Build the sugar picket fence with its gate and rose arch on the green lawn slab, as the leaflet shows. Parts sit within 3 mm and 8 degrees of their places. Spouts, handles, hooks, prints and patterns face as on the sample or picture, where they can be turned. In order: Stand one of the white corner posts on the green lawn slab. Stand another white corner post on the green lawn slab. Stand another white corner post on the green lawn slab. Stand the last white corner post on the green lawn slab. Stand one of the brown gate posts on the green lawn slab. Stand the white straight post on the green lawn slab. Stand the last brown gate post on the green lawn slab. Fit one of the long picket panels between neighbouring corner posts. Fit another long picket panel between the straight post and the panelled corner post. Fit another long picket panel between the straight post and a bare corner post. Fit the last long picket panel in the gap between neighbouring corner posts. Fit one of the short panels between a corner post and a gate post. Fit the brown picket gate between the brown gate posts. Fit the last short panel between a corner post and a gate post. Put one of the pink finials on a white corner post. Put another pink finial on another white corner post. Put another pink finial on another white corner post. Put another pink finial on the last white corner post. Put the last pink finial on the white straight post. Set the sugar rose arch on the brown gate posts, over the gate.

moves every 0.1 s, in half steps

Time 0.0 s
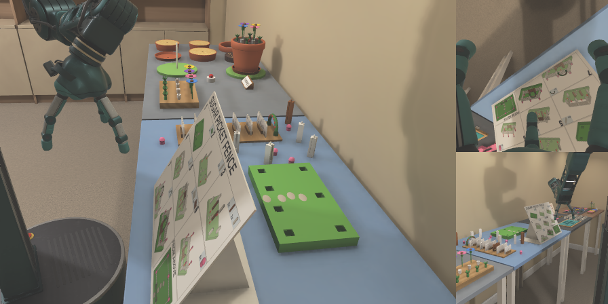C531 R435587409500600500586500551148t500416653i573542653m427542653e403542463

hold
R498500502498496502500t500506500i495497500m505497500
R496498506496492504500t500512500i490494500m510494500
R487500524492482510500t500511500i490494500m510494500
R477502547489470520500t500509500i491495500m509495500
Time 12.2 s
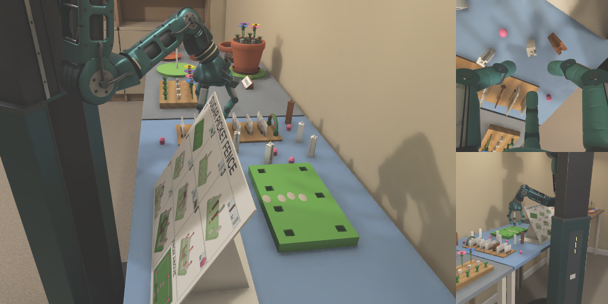C531 R494602468500600500401500485049t500467652i528516652m472516652e435560418

R508560497500472500500
R507552498501480499500
R506542497501486499500
R503528497
R501516499
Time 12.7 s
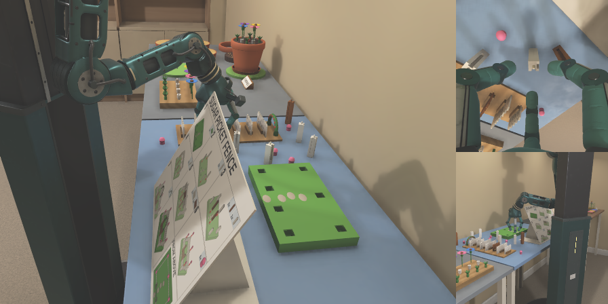C531 R495613467500600500404500472049t500467652i528516652m472516652e431560416

hold
hold
R500500500500498500500
hold
hold
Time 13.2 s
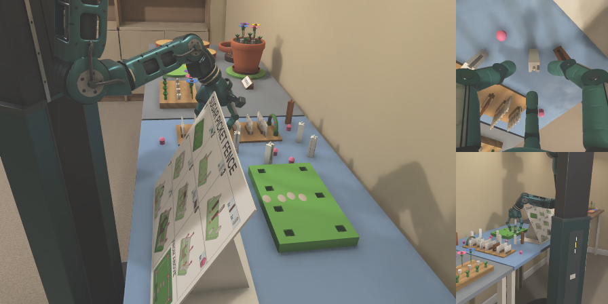C531 R495613467500600500404500471049t500467652i528516652m472516652e431559416

R497516497t500502500i499499500m501499500
R497536494t500507500i494496500m506497500
R498546493t500512500i490494500m510494500
R498544496t500512500i490494500m510494500
R499532499t500511500i490494500m510494500
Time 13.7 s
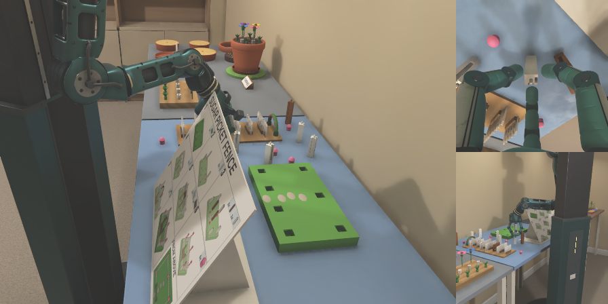C531 R495622466500600500404500471029t500478653i520512653m480512652e430559416

R500520500t500503499i495497498m504498498
Rt500501500i498499500m501499500
Rt500502499i498499499m501499499
Rt500507498i493496498m507496498
Rt500511495i487492493m513492494
R501494499t500512494i484491491m515491492
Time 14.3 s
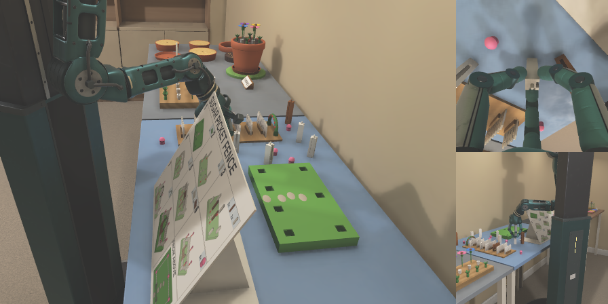C531 R495624466500600500404500471017t500484652i515509652m486508651e430559416

R503486497500502500500t500508497i489494495m509495496
R510470493500510500500i489494494
R519456485500518500500
R535444475500530500500
R547442465500540500500
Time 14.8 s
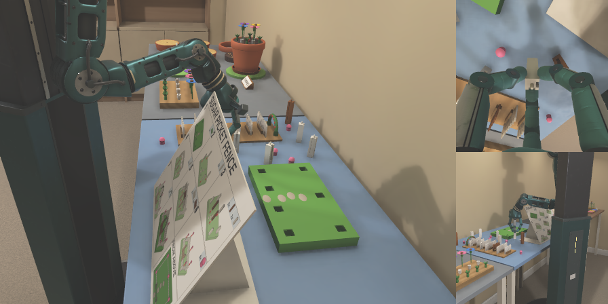C531 R500614462500600500401500488017t500483652i515509652m486508652e431560418

R555452456500548500500
R559466449500556500500t500509495i487492493m511494494
R559484443499560501500t500511495i486491492m512494494
R558494439499560501500i485491492m513493493
R555500439497560500500t500511495m513493493
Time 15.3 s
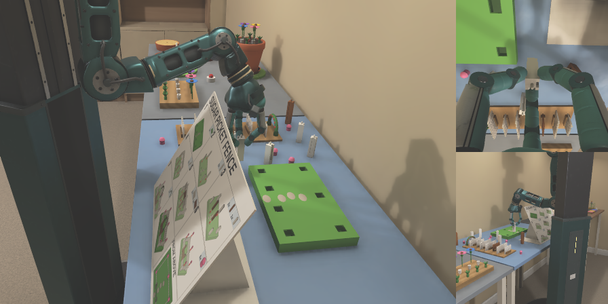C531 R515608448499600501408499538016t500484652i515509652m486508651e439561427

R552500436499560499500m513493493
R548500435499560499500i485491491m512494493
R545500432497560500500
R542500429497560500500
R540500428500560500500
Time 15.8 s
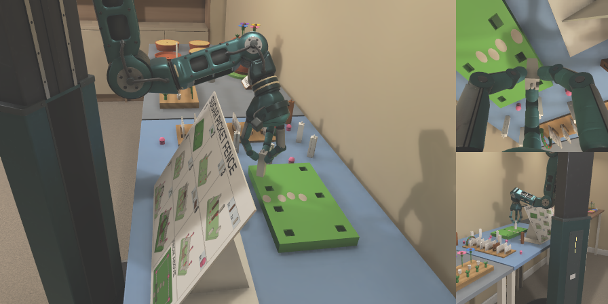C531 R527608430500600501442499581016t500484652i515509652m486508651e452561431

R536500427500560500500
R532500426497560500500
R529498423497562500500
R525498421499560501500i485490492m512494494
R520500420500558500500
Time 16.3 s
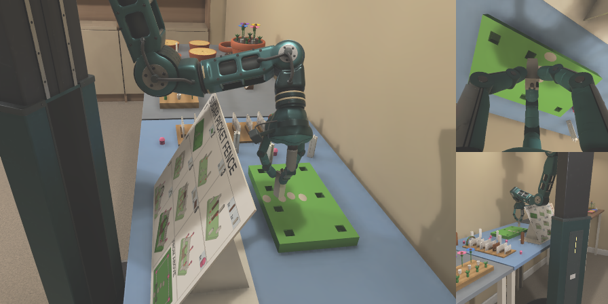C531 R535608410500600501493499600016t500484652i515509652m486508651e467559429

R519504422500556500500i485490492m512494494
R514512427497552500500t500509496i487491493m510496496
R510520437497544500500t501508496i489492493m509497496
R506528453499534501500i489492494m508497496
R505528469500522500500i488491493m510496495
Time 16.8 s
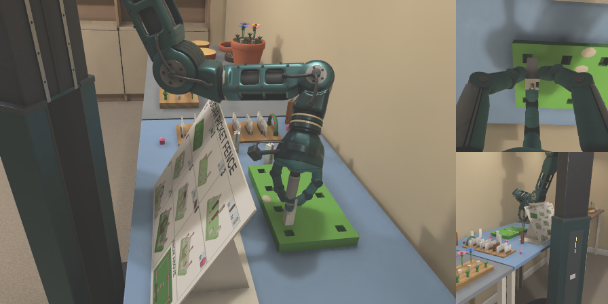C531 R538613393499600501533500595017t500484652i515509652m486508652e479554423

R501522484499510499500t501510495i486491492m512495494
R500514494499504499500t501509496i488491493m510496495
Rt501508497i489492494m508497496
R501500501500500500500i489492494m508497496
Ri489492494m508497496
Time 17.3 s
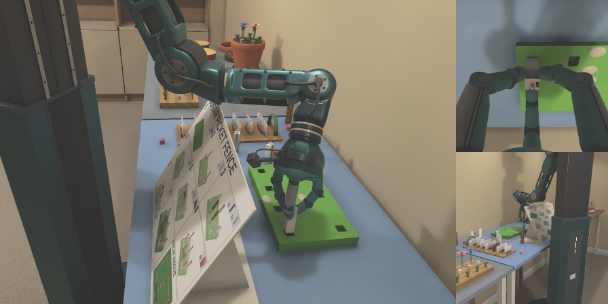C531 R538615392500600500536500593017t500483652i515509652m486508652e480554422

R500500500t501508496i489492494m508497496
Rt501508496i489492494m508497496
R503504500499496501500t501508496i489492494m508497496
R504508501499492504500i489492494m508497497
R504508501497494506500i489492494m508497497
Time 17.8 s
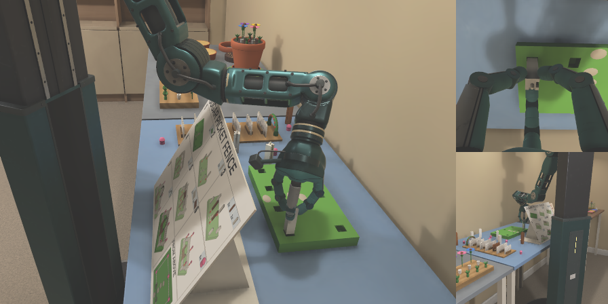C531 R539617392498600499532501595017t500484652i515509652m486508652e481553422

R504506501497496503500i489492494m508497497
R501506501t501508497i489492494m509497496
R500506500t501508497i489492494m509497496
R499508501t501508497i489492494m509497496
R500512500t501508496i489492494m509497496
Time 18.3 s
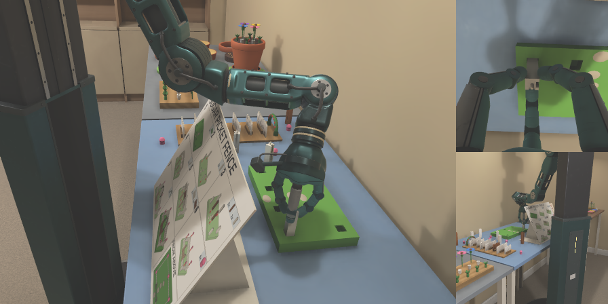C531 R539618392497600498531502595017t500484652i515509652m486508652e482553422

R500516500t501507496i489492494m508498496
R500518500i489492494m508498497
R500516500t501509496i488491493m509497496
R500514500t501510496i486490492m511496495
R500510500t501511495i485489491m513495494
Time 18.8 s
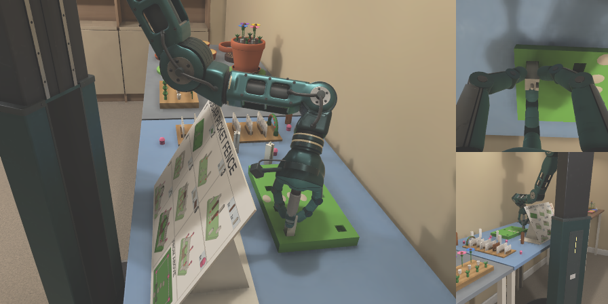C531 R539622392497600498531502595016t500484652i515509652m486508651e482553422

Rt501511495i485489491m513496494
R500504500t501511495i486490492m512496495
R500500500t501511495i486489492m512496495
Rt501511495i486489492m512496495
Rt501511495i486489492m512496495
Rt501510495i487490492m510497495
Rt501511494i486489491m512496494
Rt501509496i489492494m509497496
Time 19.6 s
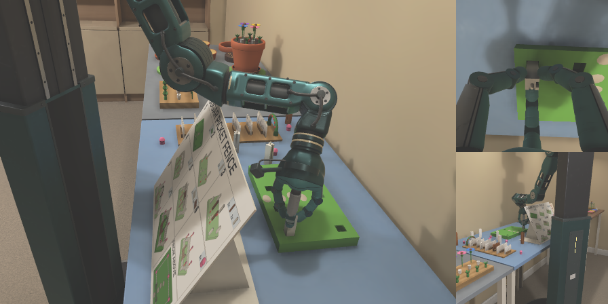C531 R539621392497600498531502595016t500484652i515509652m486508651e482553422

R500500500t500503499i496497498m503499499
Rt500499500i501500500m499500500
Rt500499500m499501500
R500498500t500498500i501501500m498501500
R500494500t500498500i502501500m498501500
R500488500t500494500i505503500m495503500
R501474501t500489500i510506500m490506500
R500462506500498500500t500488500i510506500m489506501
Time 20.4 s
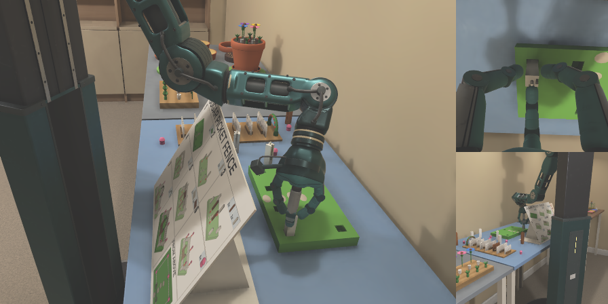C531 R539619392497600498531502595031t500476652i521512652m480511652e482553422

R506456517500492500500
R511460532500486500500
R517472555499476499500m498501500
R523486574499468499500
R529496591498460496500
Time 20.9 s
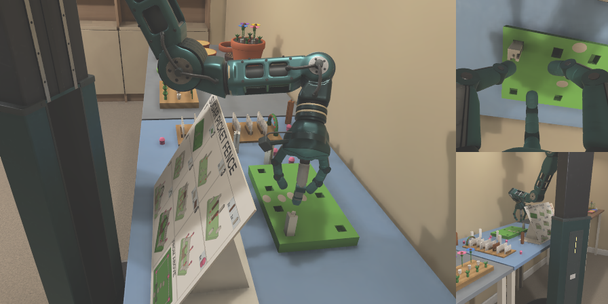C531 R543610403499600497515503599048t500468652i528516652m472516652e480554427

R534498601498456496500
R536500608500452494500
R537500609500452494500
R536500611501452496500
R537500609501452496500
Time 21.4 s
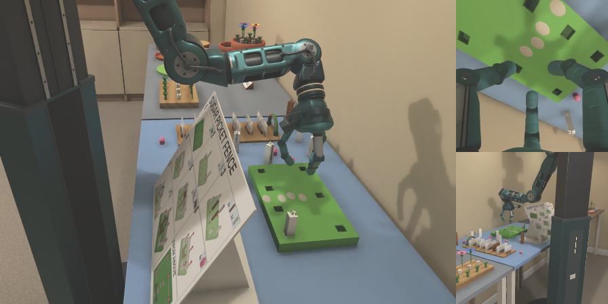C531 R552610431504600496473505596048t500468652i528516652m472516652e480554437

R537500609503452494500
R536500611503452494500
R536500611503452494500
R537500609503452494500
R537500606503452494500
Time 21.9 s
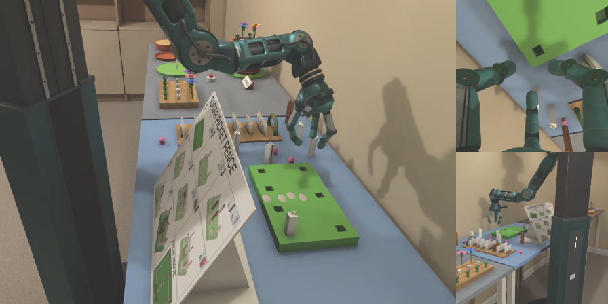C531 R562610460509600501435506576048t500468652i528516652m472516652e485550447

R534500604503454494500
R531500593504460496500
R526500580504466496500
R520502557503474497500
R512504536503482497500
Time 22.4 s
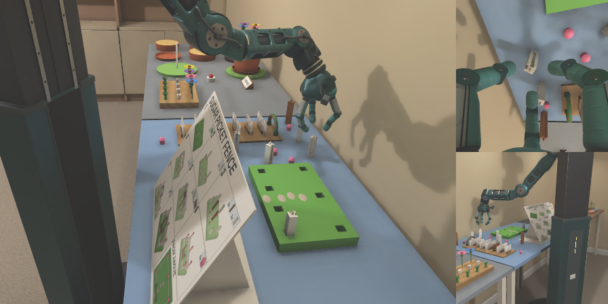C531 R569610483511599506413507550048t500468652i528516652m472516652e491543456

R508504518
R502502507503498500500
hold
R501500499500500500500
hold
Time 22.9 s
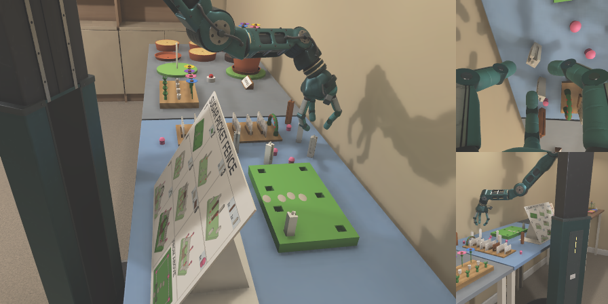C531 R570611486511599508412507546048t500468652i528516652m472516652e492542457

R500500500
R499502499
R499510499e499512499
R500524500e500524500
R500532500e500534500
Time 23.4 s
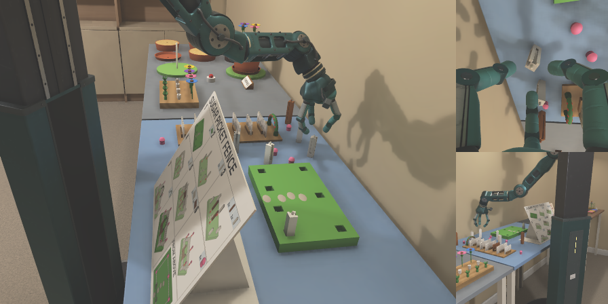C531 R570615485512599507412507546048t500468652i528516652m472516652e492544457

R501528501e500530500
R500516500e500518500
hold
hold
R499510499t500502500i498499500m502499500
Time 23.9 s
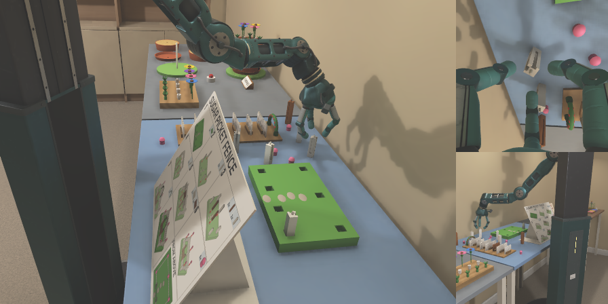C531 R570617486512599507412507546048t500468652i528516652m472516652e492548457

R499524499500498500500t500507500i493496500m506496500
R499530499t500511500i490494500m510494500
R500530500t500511500i490494500m510494500
R500522500t500508500i493496500
R500512500t500503499i495497498m505497498
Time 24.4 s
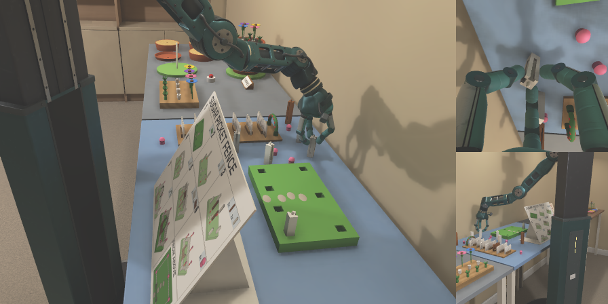C531 R570624485511599508411507545024t500480652i518510653m482510652e494547458

R500504500t500501500i498499500m501499500
Ri499499500m501499500
Rt500505498i494496497m506496497
Rt500510496i488493494m512493494
R499496499t500512495i486492492m514492492
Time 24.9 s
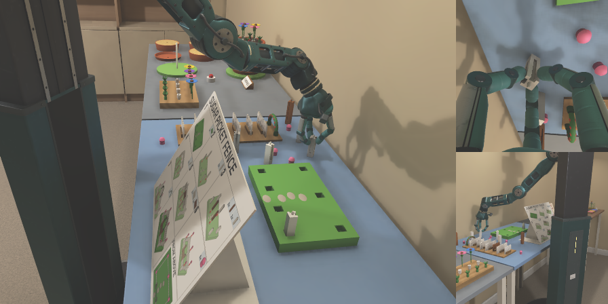C531 R570624485512599508411507545018t500482651i515508651m485509651e494546458

R497488497500502500500
R497474492500510500500t500509496
R492462482500518500500
R486460468500530500500
R480466457500540500500
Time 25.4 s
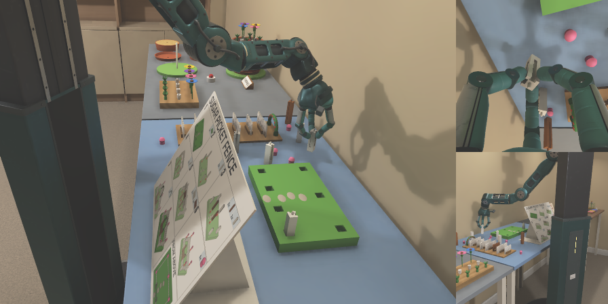C531 R568617482513599506418507556017t500483651i514508651m485509651e490550456

R477478445500552500500
R476488438500560500500
R476496436499562501500
R476500438499560501500
R477502443499554501500
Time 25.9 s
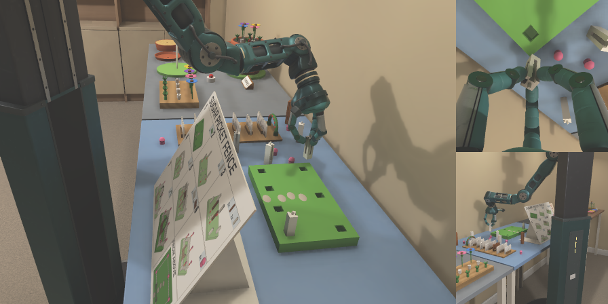C531 R562614465514599499461507592017t500483651i514508651m485509651e488553452

R479502450499548501500
R486502465500534500500
R489504476500522500500
R494504489499512501500
R498502496
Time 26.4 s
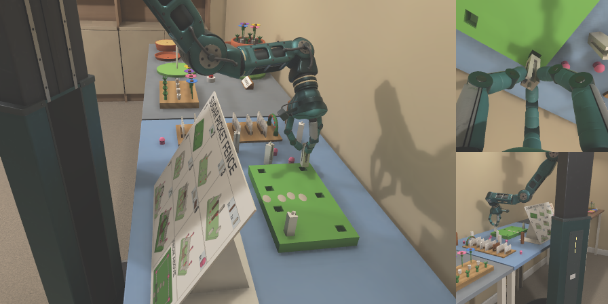C531 R558615457513599495484507598017t500483651i514508651m485509651e488553450

hold
hold
R500500500i487494494m514493493
Ri487494494m514493493
R500502500i487494494m514493493
R500506500502498504500i487494493m514493493
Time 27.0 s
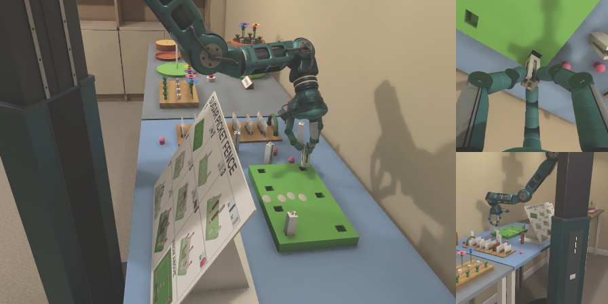C531 R559615457513599495484507598017t500483651i514508651m485509651e489553450

R503512500500496508500i487494493m514493493
R504512498500496508500i487494493m514493493
R503508500500498506500i487494493m514493493
R500506500i487494493m514493493
R499504499i487494493m514493493
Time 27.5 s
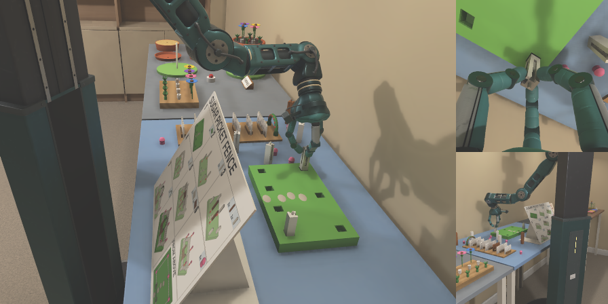C531 R559618457507600495481506598017t500483651i514508651m485509651e492551451

R499508499i487494493m514493493
R500512500i487494493m514493493
R500514500i487495493m514493493
R500518500i487495493m514493493
R500518500i487495493m514493493
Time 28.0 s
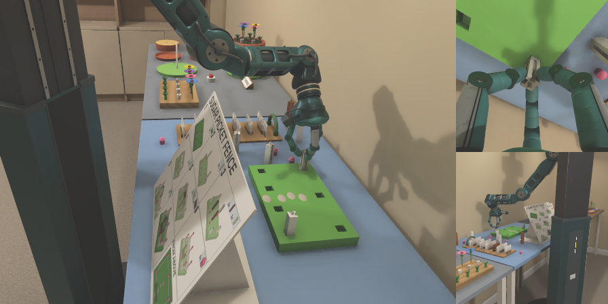C531 R559621457508600495481506598017t500483651i514508651m485509651e492550451

R500514500i487495494m514493493
R500510500i487495494m514493493
Ri487495494m514493493
R500506500i487495494m514493493
R500504500i487495494m514493493
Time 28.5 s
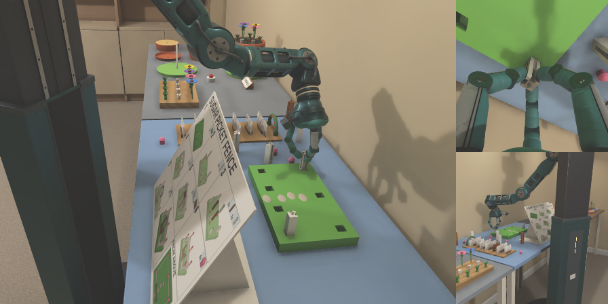C531 R559622457508600495481506598017t500483651i514508651m485509651e493550451

Ri487495494m514494493
Ri486495494m514494493
Ri486495494m514494493
Ri486495493m514494493
R500504500t500507497i490497495m511495495
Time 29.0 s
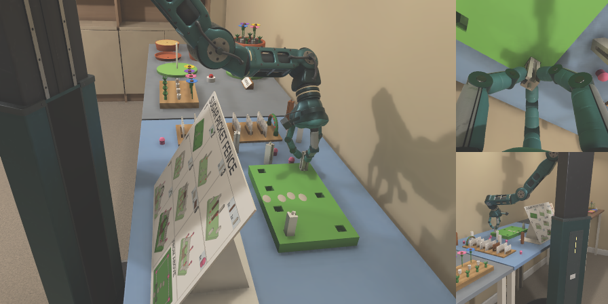C531 R559622457508600495481506598017t500483651i514508651m485509651e493550451

R500502500t500502499i496499498m504498498
Rt500499500i501500500m499500500
Rt500499500m499501500
R500500500t500498500i501501500m498501500
R500496500t500498500i502501500m498501500
R500486500t500494500i506503500m495503500
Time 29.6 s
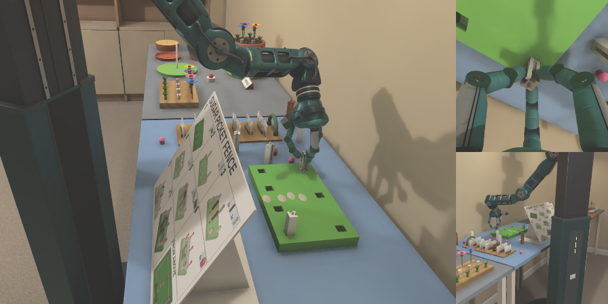C531 R559622457507600495481506598022t500481652i516509652m483510652e493550451

R500472500500498500500t500488501i511506501m490506501
R500462503500496500500t500489501i511506501m490506501
R502462510499490501500t500492501
R501468520497482500500
R504480534496470499500
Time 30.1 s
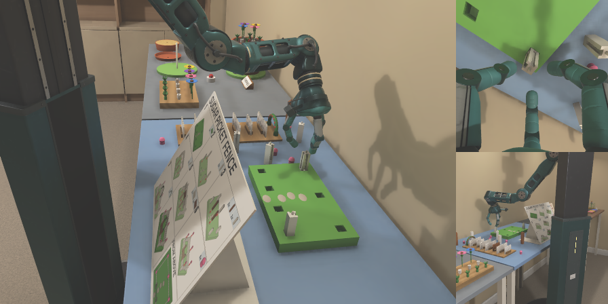C531 R559614459507600495476506597047t500468653i527516653m473516653e491551451

R506492547494460500500
R509498558493450499500
R507500565493442499500
R506500569493438496500
R508500568493438496500
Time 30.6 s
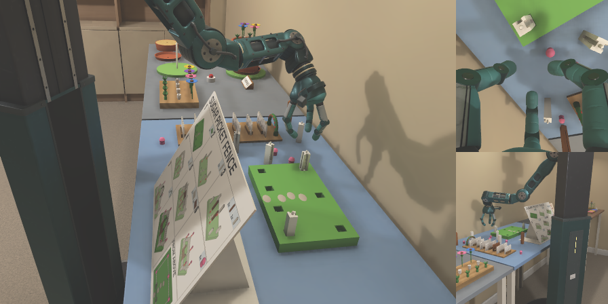C531 R561612474511599493434513574048t500468653i528516653m472516653e487552456

R508500568494438495500
R509500569494438495500
R508500571496438493500
R508500568496438493500
R506500566498438493500
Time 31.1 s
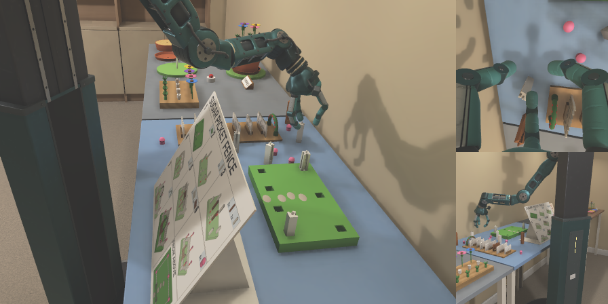C531 R563612491519598496407519531048t500468653i528516653m472516653e483553459

R507502565498440493500
R506506558498446493500
R506512549500454494500
R504520537501466496500
R505522524501476496500
